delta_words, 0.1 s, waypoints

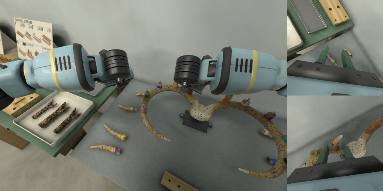R 220 350 394, 44 75 49, 75 -1 -66, 41. L -115 338 418, -19 77 61, 91 -10 41, 41. Base. Head 0 46. Camera 537, 0 72 70, 100 0 0

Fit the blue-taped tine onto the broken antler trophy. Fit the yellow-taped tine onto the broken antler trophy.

R left 13 up 26 near 18 ccw 1 L left 2 down 9 near 9 tipnear 3 ccw 2 tipright 3 B500500500 E498498
